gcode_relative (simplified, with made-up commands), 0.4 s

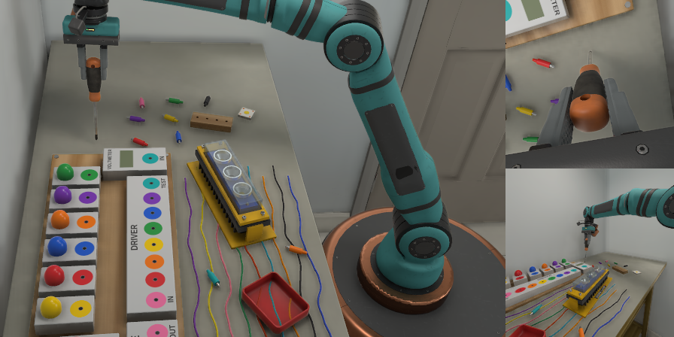R 876 -136 172, 0 18 -98, 100 -4 0, 31. Camera 772 1084 971, -17 -74 -65, -99 13 10

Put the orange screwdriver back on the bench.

G91 G1 X-1.6 Y-54.0 Z-25.7 A1.1 B0.0 C-0.2 S27.1
